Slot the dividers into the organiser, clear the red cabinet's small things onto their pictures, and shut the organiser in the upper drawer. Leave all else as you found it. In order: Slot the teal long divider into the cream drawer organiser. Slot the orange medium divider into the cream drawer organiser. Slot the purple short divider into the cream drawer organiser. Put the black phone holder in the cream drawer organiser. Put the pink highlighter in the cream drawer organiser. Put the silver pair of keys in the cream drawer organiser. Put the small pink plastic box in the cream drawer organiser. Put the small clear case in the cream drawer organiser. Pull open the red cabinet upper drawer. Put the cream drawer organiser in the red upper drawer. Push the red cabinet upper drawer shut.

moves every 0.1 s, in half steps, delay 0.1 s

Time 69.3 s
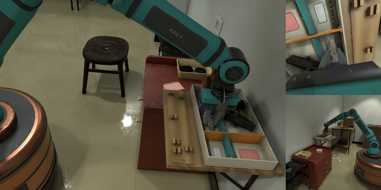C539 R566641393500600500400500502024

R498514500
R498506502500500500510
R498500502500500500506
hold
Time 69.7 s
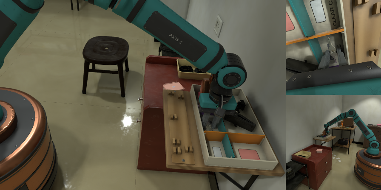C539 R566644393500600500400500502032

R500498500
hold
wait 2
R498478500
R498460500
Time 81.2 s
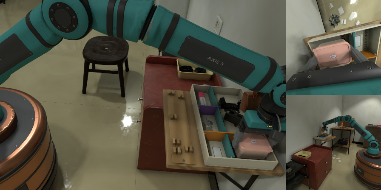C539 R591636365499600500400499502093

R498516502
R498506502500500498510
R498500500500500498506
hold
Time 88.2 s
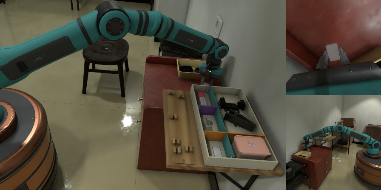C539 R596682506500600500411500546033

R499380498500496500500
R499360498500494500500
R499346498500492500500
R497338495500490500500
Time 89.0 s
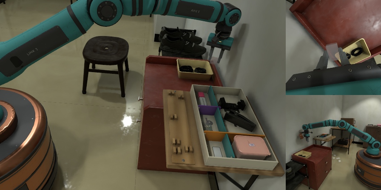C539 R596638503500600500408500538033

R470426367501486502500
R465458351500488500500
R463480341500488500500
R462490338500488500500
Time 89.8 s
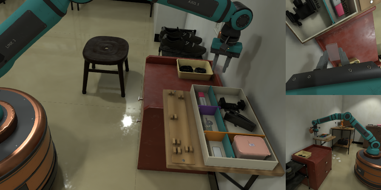C539 R585627456500600501403500524033

R463496338498490500500
R462496338500490500500
R462496336500490500500
R462496336500488500500
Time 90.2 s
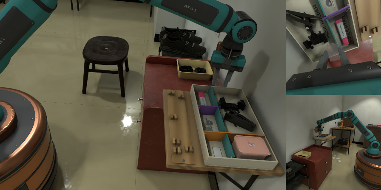C539 R580627430500600501402500518033

R463498338498488500500
R462498338498488500500
R463498338498488500500
R462496339500490500500
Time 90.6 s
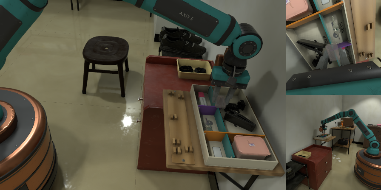C539 R574627403500600500401500511033

R463498345500490500500
R465496353500490500500
R470500370498490500500
R475504391498492500500
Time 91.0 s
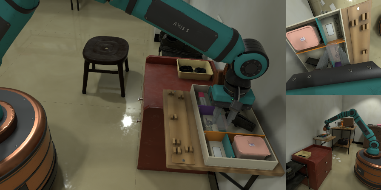C539 R568627378500600501400500505033

R482510425
R486516452
R493514478
R496506490
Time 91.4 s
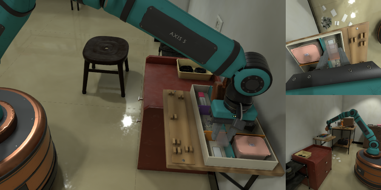C539 R565629366500600501400500503033

hold
hold
hold
hold
R498498502500498500500
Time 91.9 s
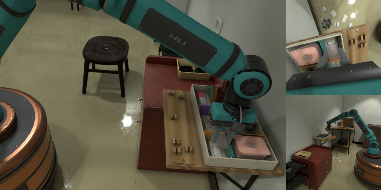C539 R565630365500600500400500503033

R498500502
R498510504
R498522506
R498538506
R498548506
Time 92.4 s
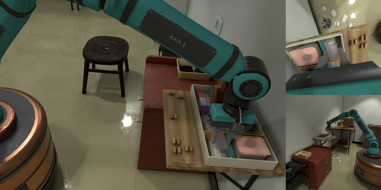C539 R565631365500600500400500502033

R498550504
R500546502
R500538502
R498528500
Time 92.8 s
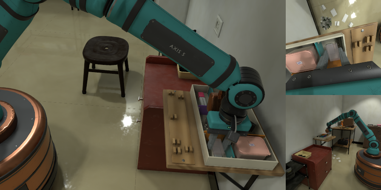C539 R565639366499600500400499502033

R498516502
R498506502500500498510
R498500502500500500504
hold
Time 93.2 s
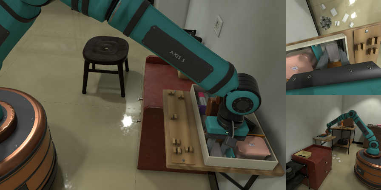C539 R565644366500600500400500502033

hold
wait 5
R498496504
hold
hold
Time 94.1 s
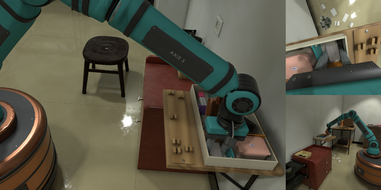C539 R565644366499600500400499502037

hold
R498498502
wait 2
R498478502
R498458500
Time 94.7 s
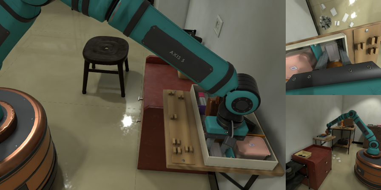C539 R565644366499600500400499502037

R498434500
R498418502
R494410512498496498500
R488410526496488498500
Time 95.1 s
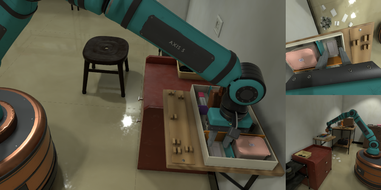C539 R565634366500600500400499502037

R475432552494472498500
R464460578490458500500
R452482606488442498500
R442492627484432496500
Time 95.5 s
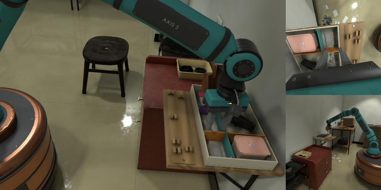C539 R562624373501600498401500490037

R437492639485426495500
R434494645483424493504
R435496646486422492500
R434496649488420489507
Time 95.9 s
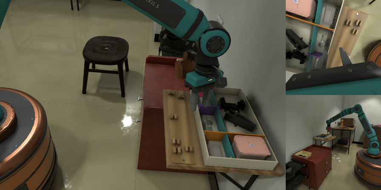C539 R551623397507599489415500447041

R436496650489420488500
R435496651489420485505
R436496651491422484500
R435500651494424485504
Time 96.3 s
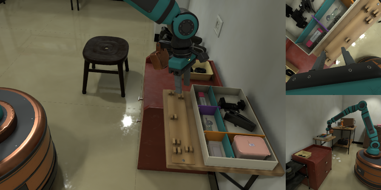C539 R541623421520597488447500415051

R436512649495430487500
R436528648497436488500
R439550642499450490500
R442570633500462492500
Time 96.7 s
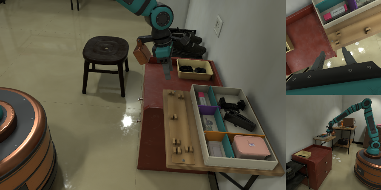C539 R531626445531595494484499401055

R445590620501476494500
R449606611
R451616604
R453620599502498500500
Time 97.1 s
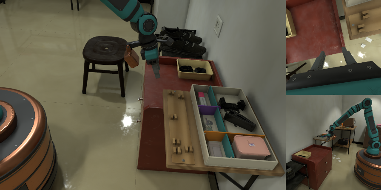C539 R523641465535594499497499400055

R453620597
R453620597
R452620597
R452622597
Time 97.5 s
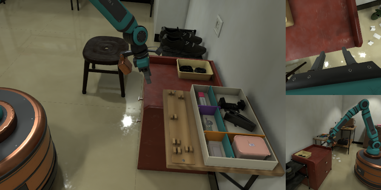C539 R515661481535594499498500400055

R452622597
R454622597
R456618593
R460616583
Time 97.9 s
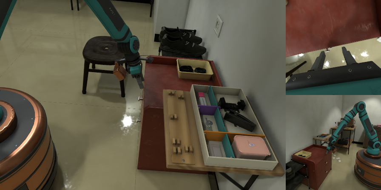C539 R508681497535594499498500400055

R468606563
R479596541
R488574520
R494554508
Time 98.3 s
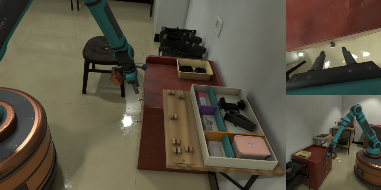C539 R504697507535594499498500400055

R496530502
R498514500
hold
hold
